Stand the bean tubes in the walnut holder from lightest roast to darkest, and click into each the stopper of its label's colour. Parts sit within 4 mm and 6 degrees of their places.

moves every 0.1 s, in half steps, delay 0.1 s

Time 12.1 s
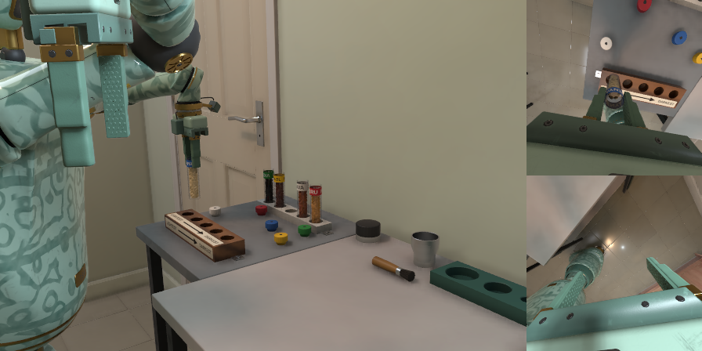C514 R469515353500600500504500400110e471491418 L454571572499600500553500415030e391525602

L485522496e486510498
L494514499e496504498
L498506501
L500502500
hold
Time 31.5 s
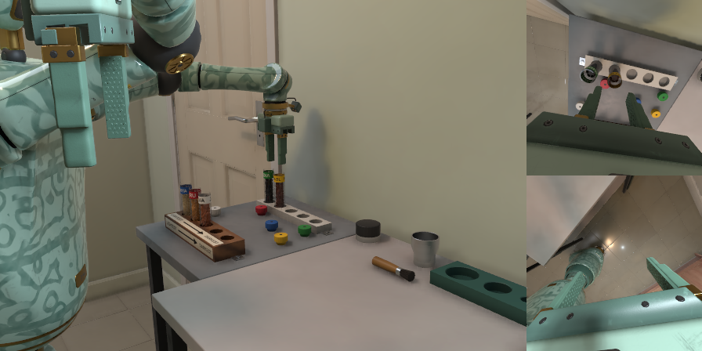C514 R469515353500600500504500400110e471491418 L511575591498600498553499415044e439514590

L501514502
hold
L500502500
hold
hold
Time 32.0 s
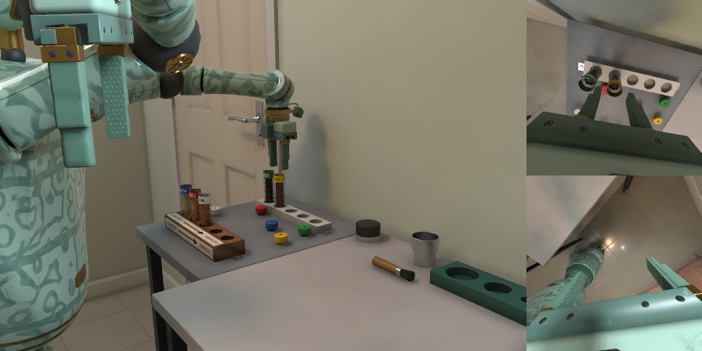C514 R469515353500600500504500400110e471491418 L512578593499600499553500415044e440515589

hold
L497508500
L499518498
L500536500
L502546499
L500536497
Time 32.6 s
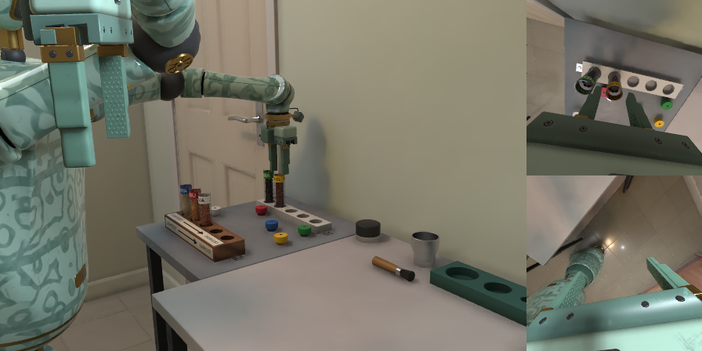C514 R469515353500600500504500400110e471491418 L512583593499600500553500415044e441517589

L499518498500500497482
L497506500
L498502501500500500500
L500502500
L500500500
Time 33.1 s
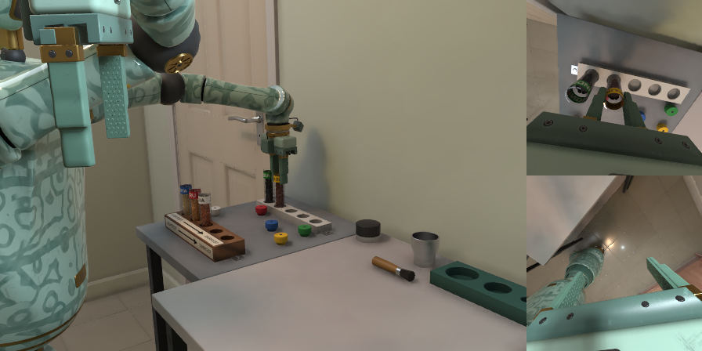C514 R469515353500600500504500400110e471491418 L512588592500600500553500415030e441520589

L500494500500500500494
L498482501
L496456498
L494436492
L481430474
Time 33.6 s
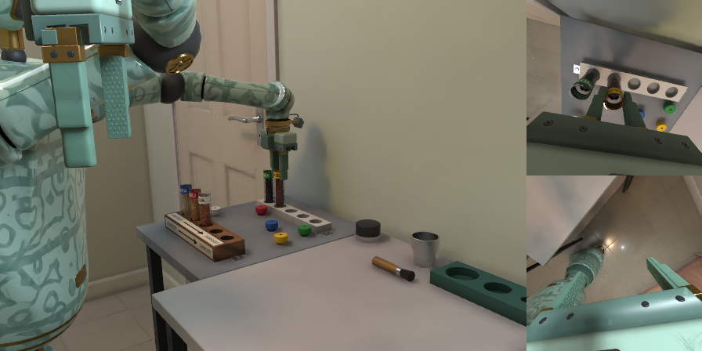C514 R469515353500600500504500400110e471491418 L512584592500600500553500415030e440518590

L465436452
L449456431e458474521
L440476418
L438490412
L437498410
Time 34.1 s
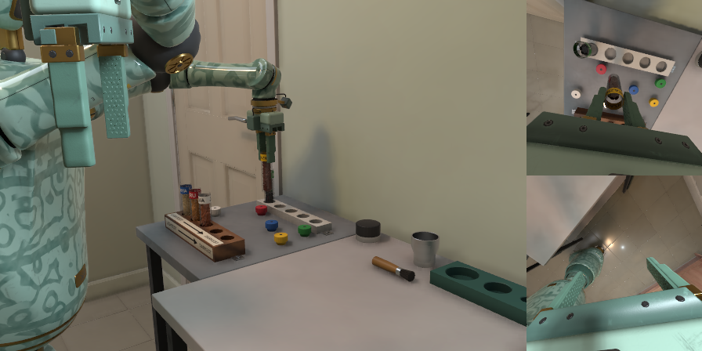C514 R469515353500600500504500400110e471491418 L500570575500600500553500415030e429511595

L436500408
L433500408
L433502408
L437502410
L439506413497500502500
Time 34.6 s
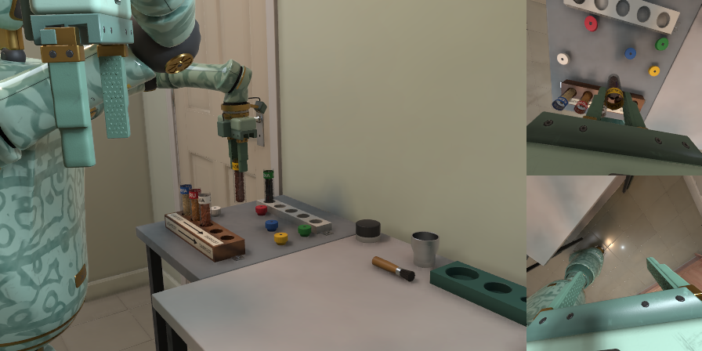C514 R469515353500600500504500400110e471491418 L484570553500600501553500415030e426511596

L445512421
L460522445
L478528469
L489524485e508500494
L496514495
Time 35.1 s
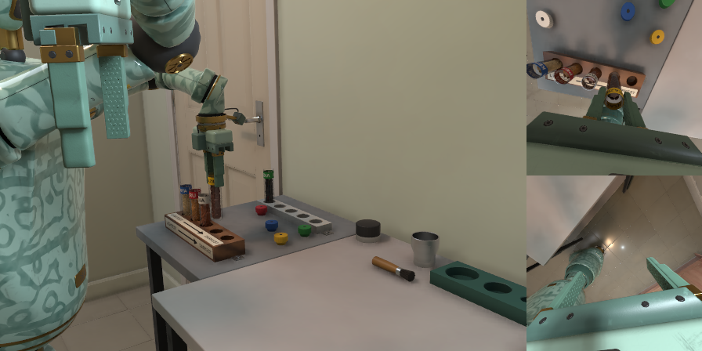C514 R469515353500600500504500400110e471491418 L472574536499600500553500415030e430510594

L497506500
L497504500
hold
L500500500
hold
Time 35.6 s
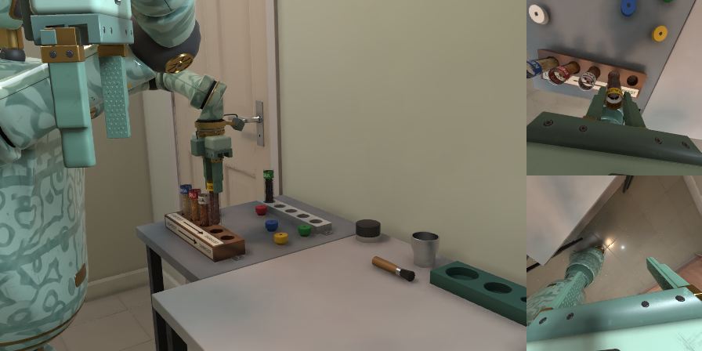C514 R469515353500600500504500400110e471491418 L472577536499600499553500415030e430510594

hold
L500502500
L500508500
L501520502
L498534501
L498540501
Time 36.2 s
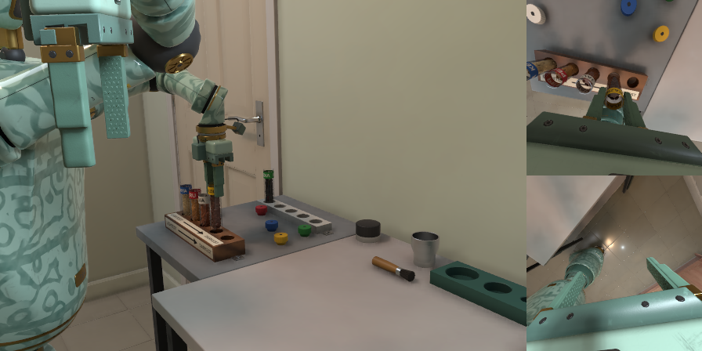C514 R469515353500600500504500400110e471491418 L472580536499600499553500415030e431511594

L500538500
L500526500
L500514500500500500500
hold
hold
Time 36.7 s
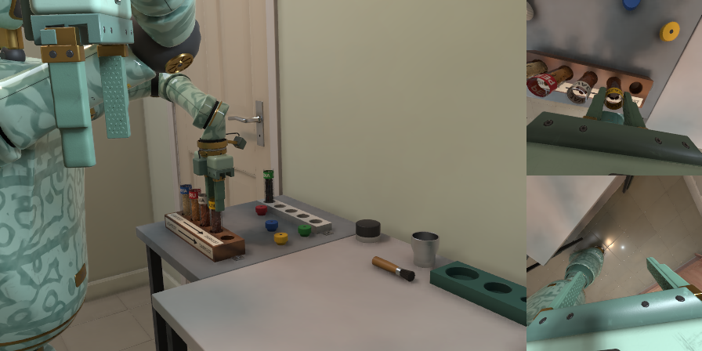C514 R469515353500600500504500400110e471491418 L472588536499600499553500415030e432515594

hold
L497498500500500500514
L497496500
L500492500
L500482500
L500464500
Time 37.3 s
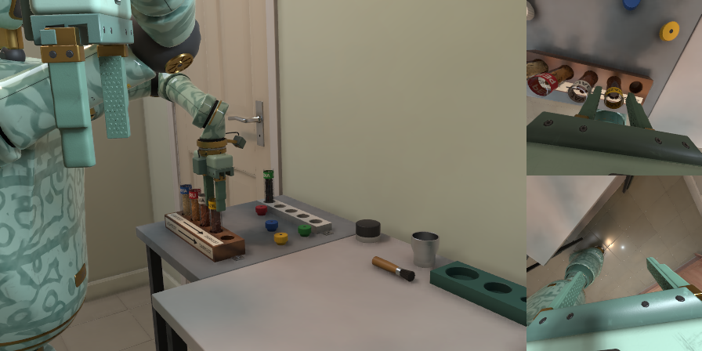C514 R469515353500600500504500400110e471491418 L472587536499600499553500415044e432514594

L501446504
L510444525
L521452546
L532468571
L541482587
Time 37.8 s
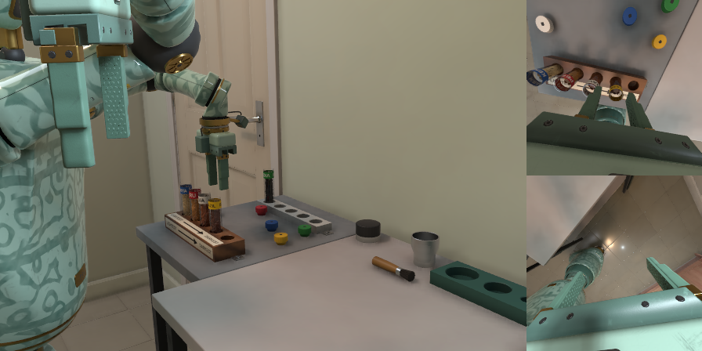C514 R469515353500600500504500400110e471491418 L475574541499600499553500415044e427511596

L543492593
L544498594502500499500
L544500594
L543500593
L544500594
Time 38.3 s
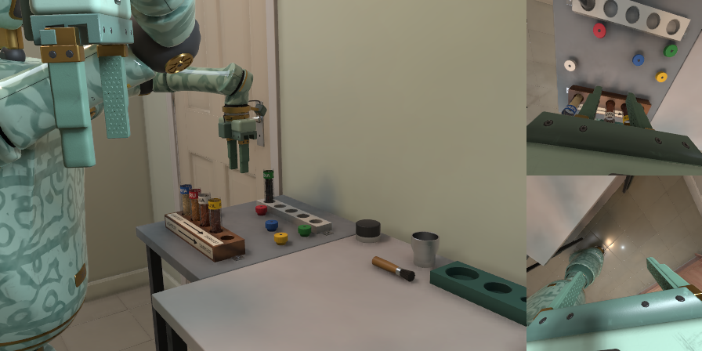C514 R469515353500600500504500400110e471491418 L487572566499600498553499415044e422514598

L546500593
L546500593e523494491
L544502591
L541506587503500498500
L535514576
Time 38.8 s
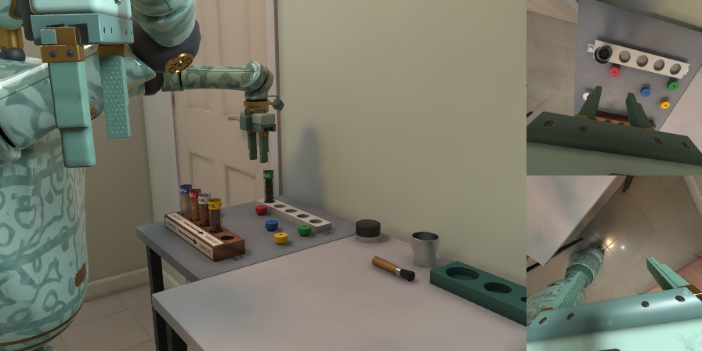C514 R469515353500600500504500400110e471491418 L499572592499600498553499415044e427514596

L525522551
L513526525
L504520509
L501512502
L500506500
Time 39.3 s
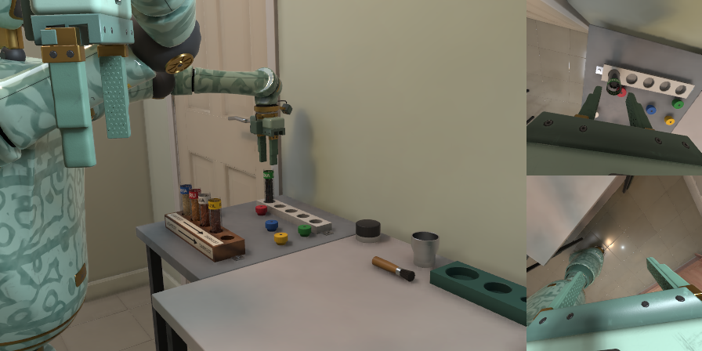C514 R469515353500600500504500400110e471491418 L505577604500600499553499415044e434516593

L502504499
hold
hold
hold
L497506500
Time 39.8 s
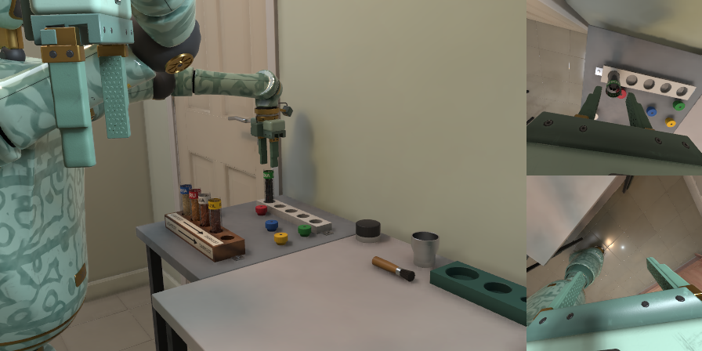C514 R469515353500600500504500400110e471491418 L505579604500600500553500415044e434516593

L497518500
L500534500
L500544500
L499534498
L499518498500500500482
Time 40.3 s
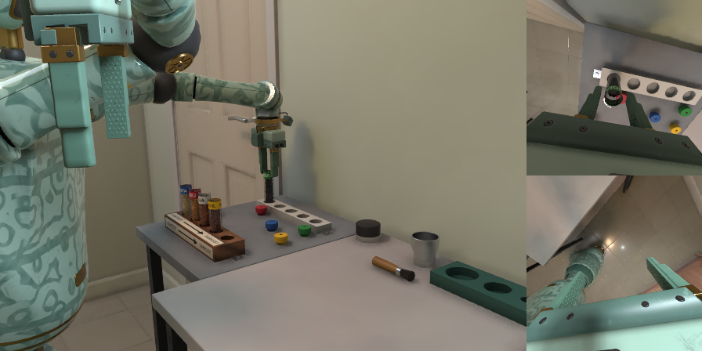C514 R469515353500600500504500400110e471491418 L505587604500600499553500415044e434519593

L500508500
hold
L498502501
L498500501
L498494501500500500494
L498482501
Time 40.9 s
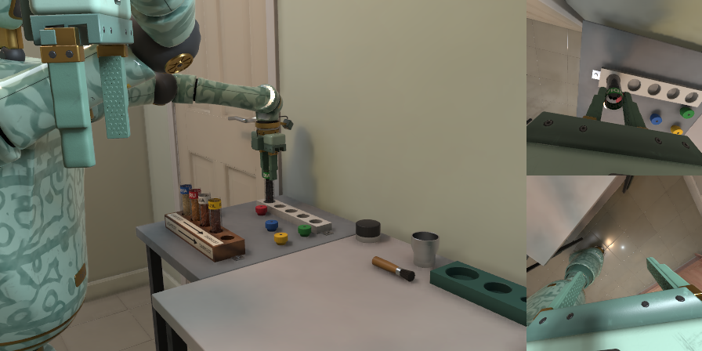C514 R469515353500600500504500400110e471491418 L505588604500600499553499415030e435520593

L498456497
L497434490
L490428465e485466506
L484436437
L477458415
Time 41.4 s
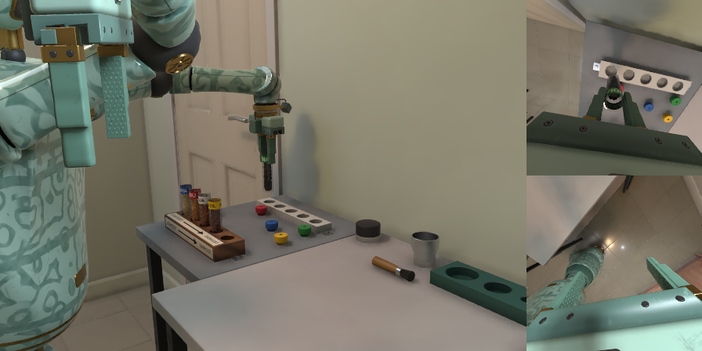C514 R469515353500600500504500400110e471491418 L504574598500600500553500415030e432515594

L474478400
L471492392
L471498390
L471500390
L471500390
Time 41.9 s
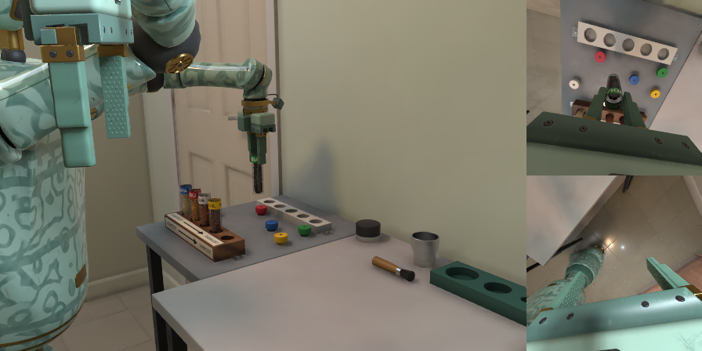C514 R469515353500600500504500400110e471491418 L497570571500600500553500415030e428512595

L471500390
L471500390e531474478
L469500389e536470474
L464500393498500501500e539478472
L454504403
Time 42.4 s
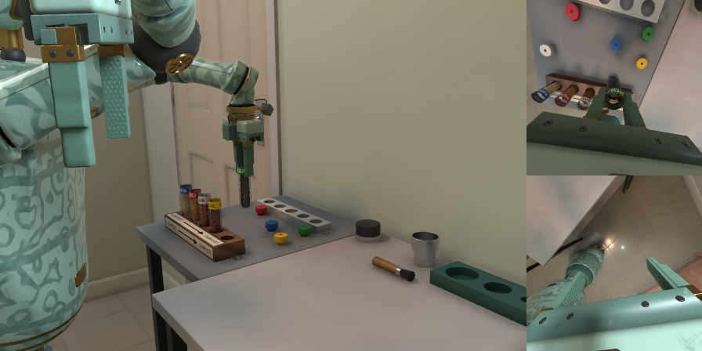C514 R469515353500600500504500400110e471491418 L489570541499600500553501415030e435506591

L447510415
L458522439
L475530466
L489526485
L496516495498500501500
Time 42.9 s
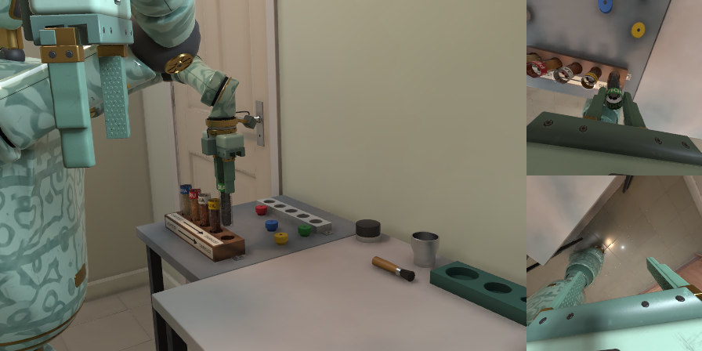C514 R469515353500600500504500400110e471491418 L479575525499600500553501415030e442504586

L499508498
hold
L499500498
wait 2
L500502500
L500508500
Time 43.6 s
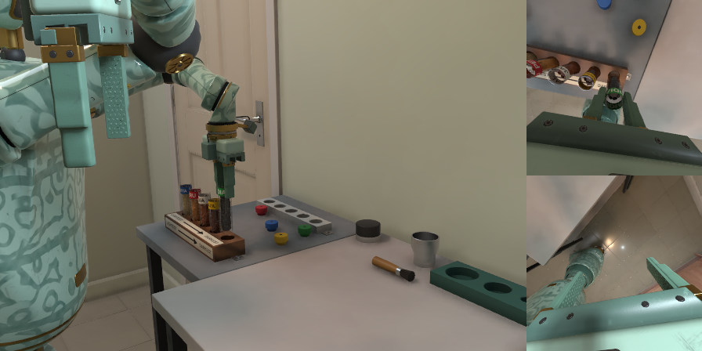C514 R469515353500600500504500400110e471491418 L479577524499600499553500415030e443505585

L500522500
L500534500
L499540498
L499538498
L500526500
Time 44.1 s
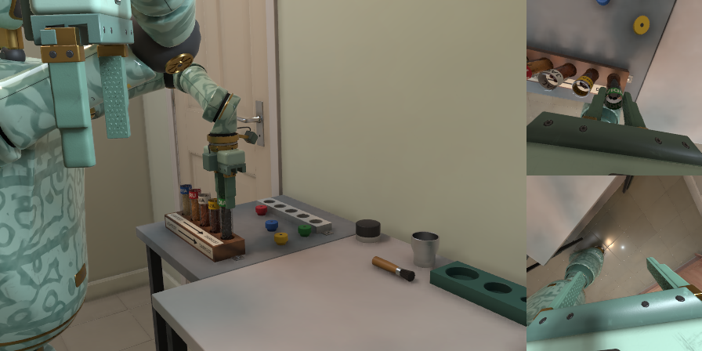C514 R469515353500600500504500400110e471491418 L479584524498600500553501415030e445509585

L498514501
hold
hold
hold
L500498500500500500514
L500496500
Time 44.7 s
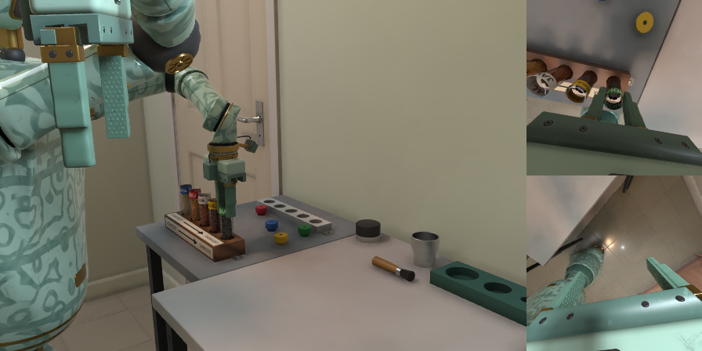C514 R469515353500600500504500400110e471491418 L479588524499600499553500415030e446511585

L500490500
L500484500
L500466500
L500448503
L509446516
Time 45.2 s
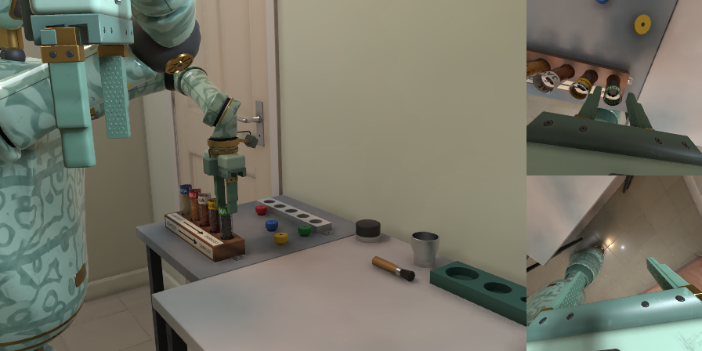C514 R469515353500600500504500400110e471491418 L479583524499600499553500415044e445509585

L524456532
L542480554
L554506570
L556524573
L554534574501500502512
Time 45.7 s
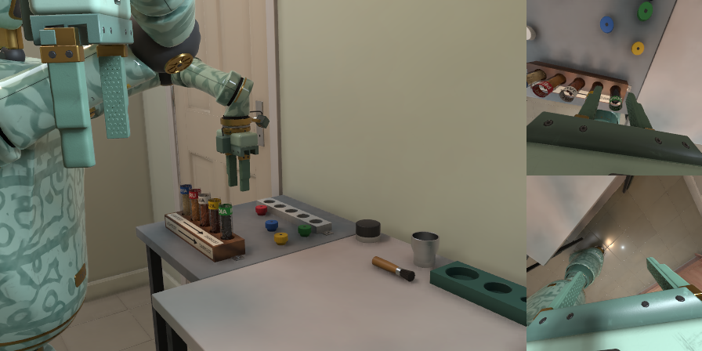C514 R469515353500600500504500400110e471491418 L488576535498600499553500415044e440508588

L552544571
L551552567
L545560559
L537566547
L521560529
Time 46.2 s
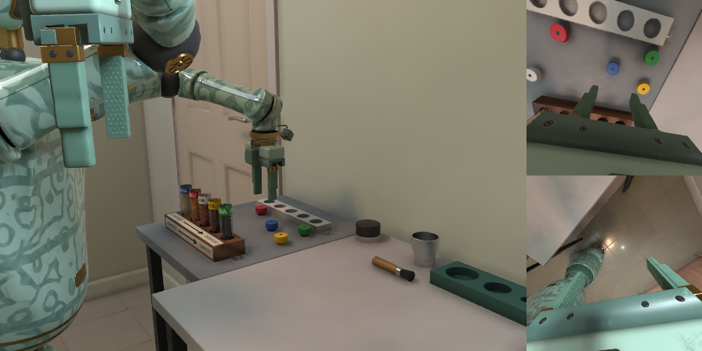C514 R469515353500600500504500400110e471491418 L502588554497600499553500415056e442516588

L508548511
L501530502
L499514498
L499506498
hold
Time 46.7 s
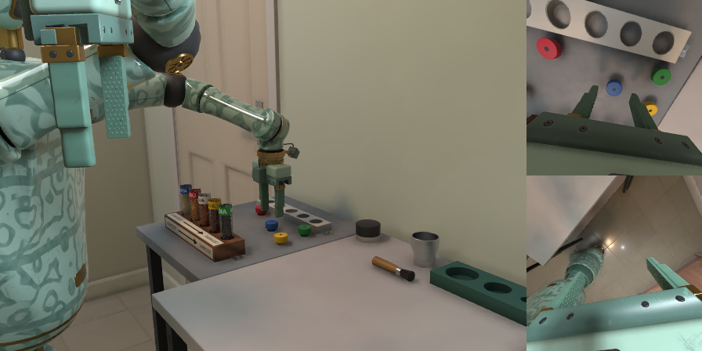C514 R469515353500600500504500400110e471491418 L505600558498600499553500415056e444521587

hold
L500500500
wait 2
L499506498
L497516500
L498528501
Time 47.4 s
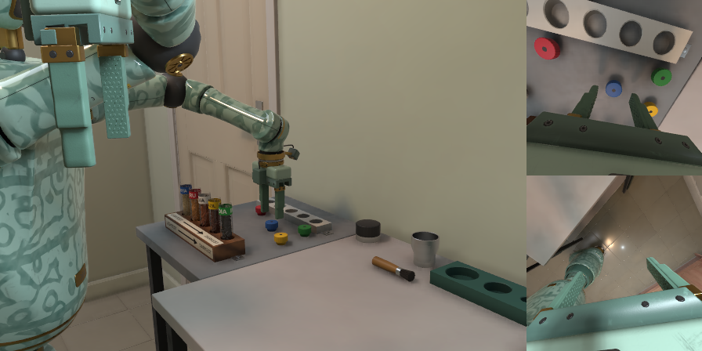C514 R469515353500600500504500400110e471491418 L505601558498600499553500415056e444522587

L498534501
L497528500500500497500
L499514498500500497465
L500506500
hold
